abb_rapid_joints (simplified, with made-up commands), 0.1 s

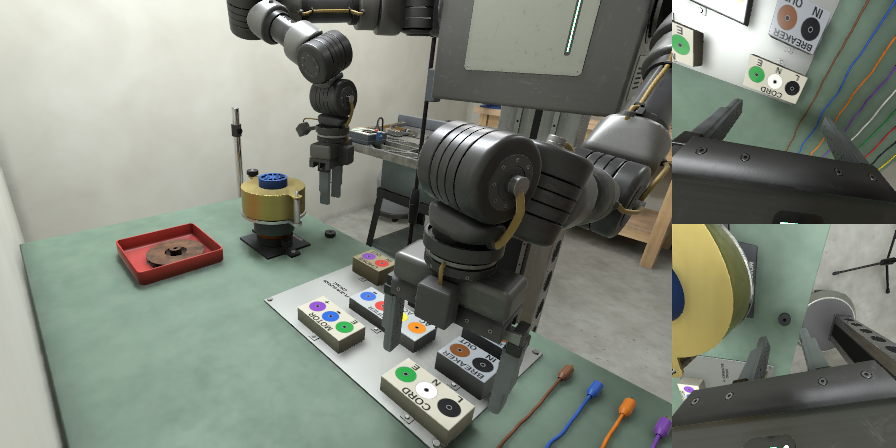R joints 90 42 -119 136 -69 -20 75, 342 -276 962, 0 0 -100, -96 -27 0, 42. L joints 42 -9 0 67 -18 -110 23, 641 154 959, 0 0 -100, 0 100 0, 110. Torso joints 863. Base. Camera 956 278 1253, -69 -60 -40, -67 74 3
T_ROB_R: MoveAbsJ [89.5,42.0,-118.6,135.8,-69.2,-20.4,74.7], v10, fine, tool0;
T_ROB_R: g_MoveTo 42.0;
T_ROB_L: MoveAbsJ [42.4,-8.8,-0.5,66.6,-18.0,-110.3,23.2], v10, fine, tool0;
T_ROB_L: g_MoveTo 110.0;
Set_torso [863.5];
Set_base [0.0,0.0,0.0];

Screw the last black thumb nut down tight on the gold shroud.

T_ROB_R: MoveAbsJ [83.3,41.3,-119.0,131.0,-66.9,-25.3,66.4], v300, fine, tool0;
T_ROB_L: MoveAbsJ [42.3,-8.8,-0.4,66.7,-18.0,-110.3,23.2], v10, fine, tool0;
Set_base [-0.2,0.0,0.0];
